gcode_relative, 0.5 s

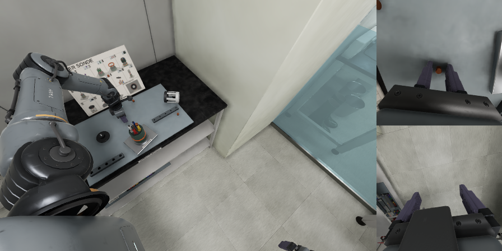R 455 -301 837, 0 0 -100, 0 -100 0, 94. L 178 728 805, 0 0 -100, -13 -99 0, 32. Base. Head 55 59. Camera 199 55 1624, 29 42 -86, 82 -58 0

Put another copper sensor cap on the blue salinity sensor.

T2 G91 G1 X0.3 Y-0.4 Z-4.3 A0.0 B0.0 C0.0 S0.3
